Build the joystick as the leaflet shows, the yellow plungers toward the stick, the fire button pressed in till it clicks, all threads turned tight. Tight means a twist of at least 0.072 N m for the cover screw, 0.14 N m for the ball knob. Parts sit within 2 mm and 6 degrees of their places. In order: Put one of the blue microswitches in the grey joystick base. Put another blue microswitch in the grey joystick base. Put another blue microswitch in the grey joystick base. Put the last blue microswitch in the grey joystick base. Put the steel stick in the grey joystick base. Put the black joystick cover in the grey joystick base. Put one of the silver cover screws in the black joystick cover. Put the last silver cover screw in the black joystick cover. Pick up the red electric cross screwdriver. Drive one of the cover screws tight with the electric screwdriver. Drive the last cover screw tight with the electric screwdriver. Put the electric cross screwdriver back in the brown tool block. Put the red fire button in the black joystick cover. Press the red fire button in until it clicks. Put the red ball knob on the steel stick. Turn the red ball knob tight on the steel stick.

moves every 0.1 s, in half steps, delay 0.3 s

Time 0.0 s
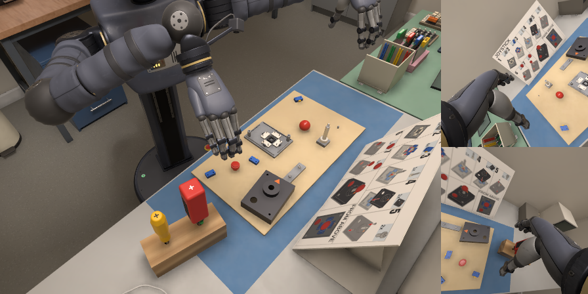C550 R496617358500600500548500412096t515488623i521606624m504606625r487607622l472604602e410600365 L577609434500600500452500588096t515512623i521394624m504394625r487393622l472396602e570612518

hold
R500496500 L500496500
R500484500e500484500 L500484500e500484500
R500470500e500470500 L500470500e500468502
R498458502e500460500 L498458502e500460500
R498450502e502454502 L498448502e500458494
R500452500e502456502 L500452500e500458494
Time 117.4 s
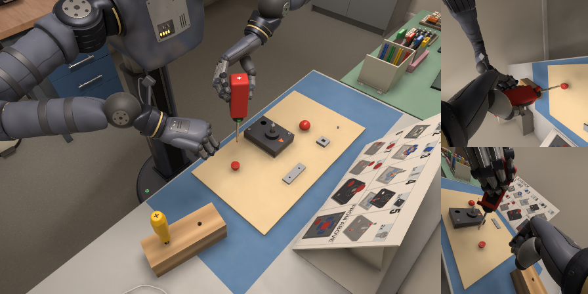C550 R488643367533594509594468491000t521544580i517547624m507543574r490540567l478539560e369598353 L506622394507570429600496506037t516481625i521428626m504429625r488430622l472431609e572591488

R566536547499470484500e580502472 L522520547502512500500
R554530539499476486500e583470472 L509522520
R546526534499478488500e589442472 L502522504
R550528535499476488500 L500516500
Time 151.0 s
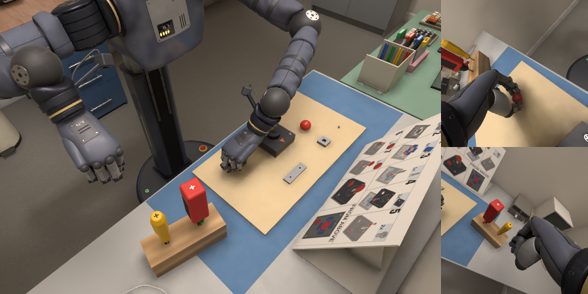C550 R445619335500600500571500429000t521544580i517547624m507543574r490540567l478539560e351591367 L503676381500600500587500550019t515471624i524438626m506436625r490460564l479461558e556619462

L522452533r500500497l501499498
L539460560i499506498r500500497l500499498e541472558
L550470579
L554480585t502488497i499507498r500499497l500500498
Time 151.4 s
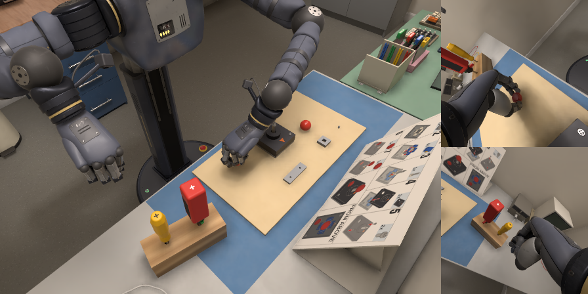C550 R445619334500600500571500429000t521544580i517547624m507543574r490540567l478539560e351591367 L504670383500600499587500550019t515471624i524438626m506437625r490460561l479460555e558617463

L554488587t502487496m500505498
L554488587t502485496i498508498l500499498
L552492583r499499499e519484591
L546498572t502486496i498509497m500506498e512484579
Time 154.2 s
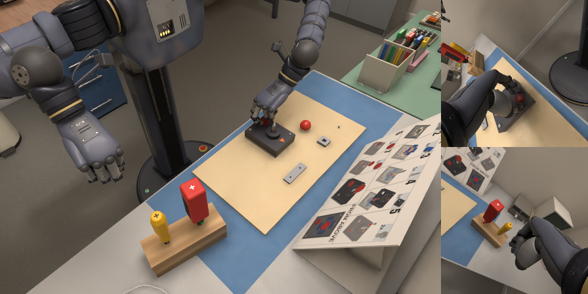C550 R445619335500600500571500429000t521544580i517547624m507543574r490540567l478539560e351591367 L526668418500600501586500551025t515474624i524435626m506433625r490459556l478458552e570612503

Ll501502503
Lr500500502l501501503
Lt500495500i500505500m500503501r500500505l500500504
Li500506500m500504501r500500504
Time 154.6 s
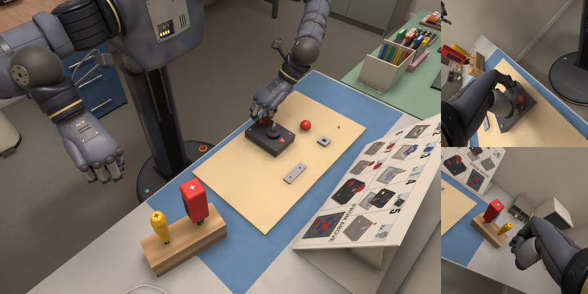C550 R445619335500600500571500429000t521544580i517547624m507543574r490540567l478539560e351591367 L526666418500600501587500550029t515476624i523431626m506432625r490460561l478460555e571611503

L500502500498500500500t500495500i500506500m500504500
Lt500495500i500506500m500506500
Lt500496500i500506500m500506500
L500500500t500496500i500506500
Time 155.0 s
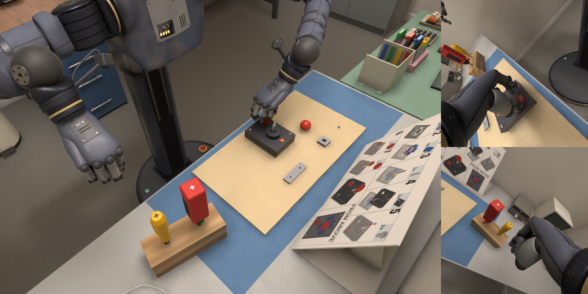C550 R445619335500600500571500429000t521544580i517547624m507543574r490540567l478539560e351591367 L526666418500600500587500550022t515471624i523436626m506435626r490460566l478461560e571611503

L500502500t500496500i500506500m500506500
Lt500496500i500506500m500506500
L500502500t500495500i500506500m500506500
L500508500t500495500m500506500
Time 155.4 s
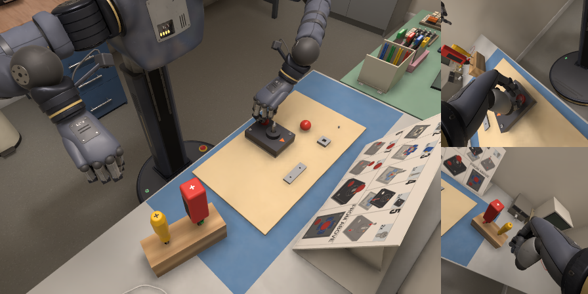C550 R445619335500600500571500429000t521544580i517547624m507543574r490540567l478539560e351591367 L526666418500600500587500550010t515467624i523442626m506441626r490460566l478461560e571611503

L500514500t500495500i500503499
L500516500t500495500m500502500
R500500500 L502522502t500492497i499505498m500502498l501499499
L502526502t501490497m500502499r500500499l501499498
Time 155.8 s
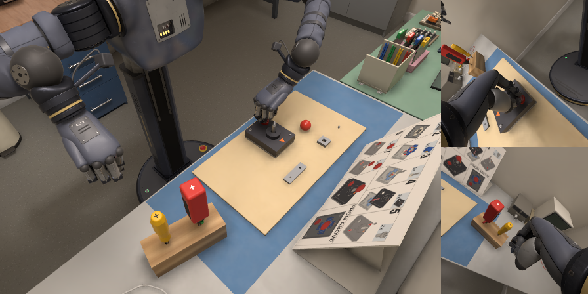C550 R445619335500600500571500429000t521544580i517547624m507543574r490540567l478539560e351591367 L526667418500600499587500550000t515462625i524448626m506448625r490460566l478461560e570612503

L502530502t501490496i499506498r500499498
L502530502t501489496m500502499r500500497l500500498
Lt501487495i498506498m499502499r500500498l500500498
hold
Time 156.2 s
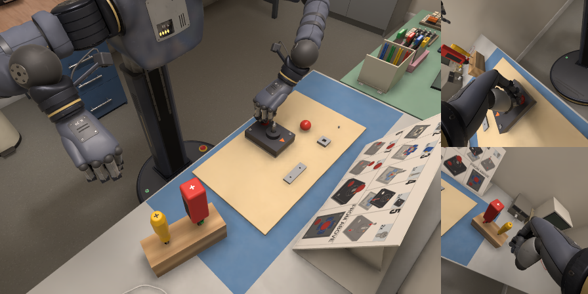C550 R445619335500600500571500429000t521544580i517547624m507543574r490540567l478539560e351591367 L526668418500600499587500550000t515462625i524450625m506451624r490460565l479461559e570612503

Lt501485495i497507497m499503499r500499498
L502526502t502485495i498507497r500499499
L502516500t502494497i500499499m501495501
L504502500t501510500i501485501m501483502r500500502l500500502
L506484500t501521500i501476500m501471502l500501502
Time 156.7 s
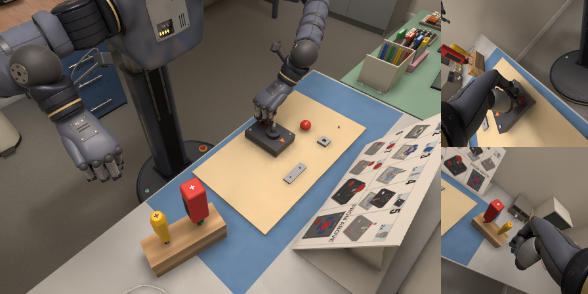C550 R445619335500600500571500429000t521544580i517547624m507543574r490540567l478539560e351591367 L526668418500600499587500550000t514462624i523450626m505453623r490459562l479460556e570612503

L514470501t500523501i500476500m500474502r500500502l500501502e506478506
L538476502i499484499r500500502l500500502
L564490501t500506500i499493500
L578496500i500498500m500499500
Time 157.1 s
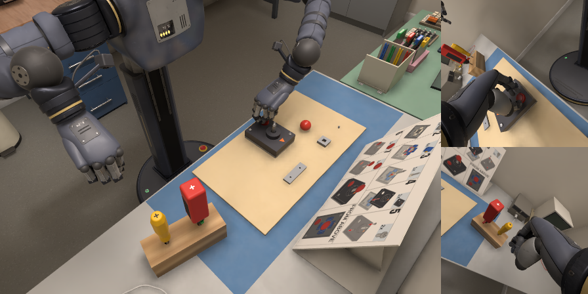C550 R445619334500600500571500429000t521544580i517547624m507543574r490540567l478539560e351591367 L527666418500600500587500550026t515474624i525433626m506432625r490459564l478461558e570612503

L582498500r500501501
L582498500
L576500502
L562510501
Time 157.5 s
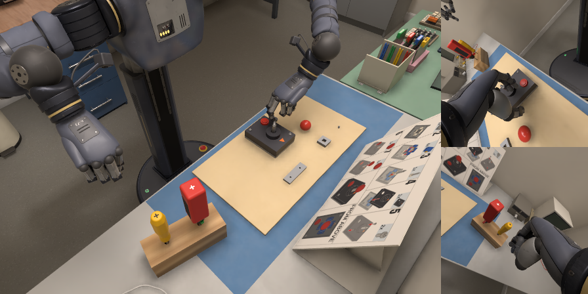C550 R445619335500600500571500429000t521544580i517547624m507543574r490540567l478539560e351591367 L541663419500600500587500550046t515484624i524422625m506423625r490459565l478461560e571609506

L544520500
L524526499
L508526498
L500516500
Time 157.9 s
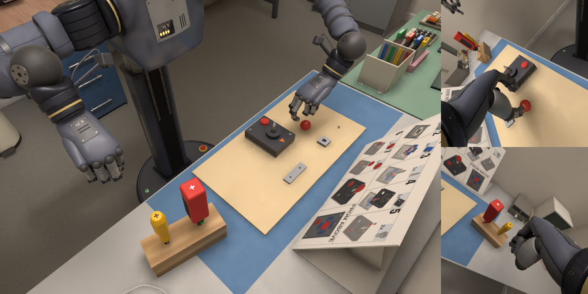C550 R445619335500600500571500429000t521544580i517547624m507543574r490540567l478539560e351591367 L555664419500600500587501550046t515484624i524423625m506423625r490460566l478461560e571609506

hold
hold
hold
L502518500
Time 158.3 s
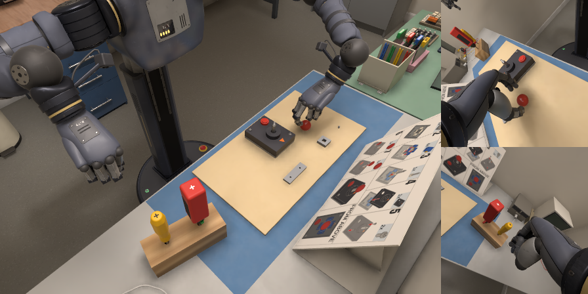C550 R445619335500600500571500429000t521544580i517547624m507543574r490540567l478539560e351591367 L559669419500600500587500550046t515484624i524423625m506423625r490460566l478461560e571611505

L504534500e498506496
L502536500
L502530500
L500520500
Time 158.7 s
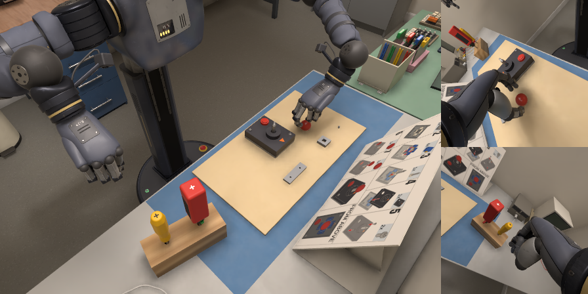C550 R445619335500600500571500429000t521544580i517547624m507543574r490540567l478539560e351591367 L559670419500600500587500550046t515484624i524423625m506423625r490460566l478461560e570612505

hold
hold
hold
Lt500495500i500505500m500505500
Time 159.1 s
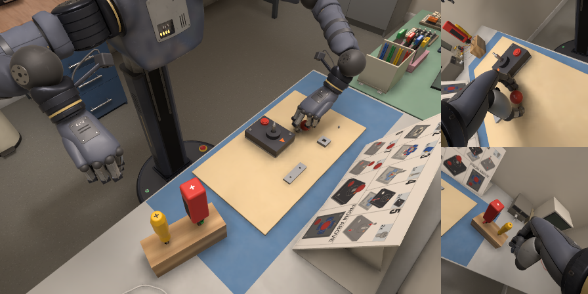C550 R445619335500600500571500429000t521544580i517547624m507543574r490540567l478539560e351591367 L559677419500600500587500550046t515484624i524423625m506423625r490460566l478461560e570614504

hold
Lt500495500i500505500m500505500
Lt500496500i500505500m500505500
Lt500496500i500505500m500505500
Lt500496500i500505500m500505500
Lt500496500i500505500m500505500
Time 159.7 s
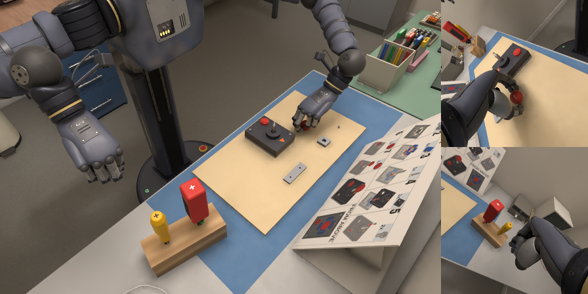C550 R445619335500600500571500429000t521544580i517547624m507543574r490540567l478539560e351591367 L559677419500600500587500550037t515480624i524427625m506427625r490460566l478461560e570614504

Lt499500500i500505500m501500500
Lt500499500i500501500m500501500
Lt500492498i499502499m500503498r500500499l501500499
Lt501486497i499504499m500506498r500500497l501500497
